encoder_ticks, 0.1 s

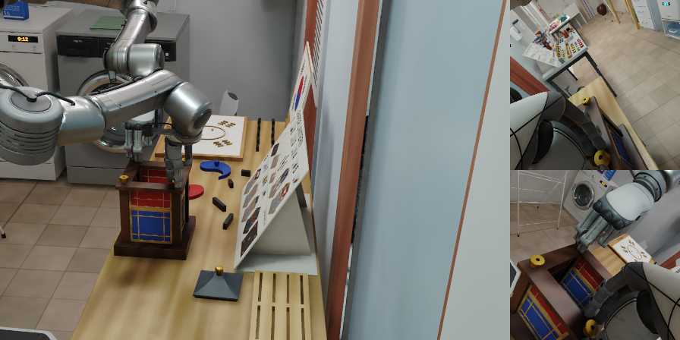R joints 59 42 -63 98 98 -64 -51, 584 -60 198, 1 0 -100, -32 95 -1, 24, tips 15 31 134, 26 71 136, 7 71 135, -11 43 71. L joints 62 56 -86 130 59 -41 9, 462 60 201, -1 1 -100, -11 99 2, 19, tips 16 -34 133, 26 -66 134, 6 -71 136, -11 -46 60. Torso joints 850. Base. Camera 849 -1396 842, -6 91 -41, 100 9 4
2723,2524,1330,3163,3164,1316,1465,24,15,31,134,26,71,136,7,71,135,-11,43,71,2750,2684,1073,3528,2725,1587,2152,19,16,-34,133,26,-66,134,6,-71,136,-11,-46,60,850,0,0,2048

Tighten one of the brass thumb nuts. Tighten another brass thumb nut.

2776,2445,1329,3025,3269,1122,1163,24,15,31,134,26,71,136,7,72,135,-11,44,70,2600,2649,1163,3579,2418,1407,2525,18,16,-34,133,25,-65,133,6,-70,135,-11,-46,60,850,0,0,2048
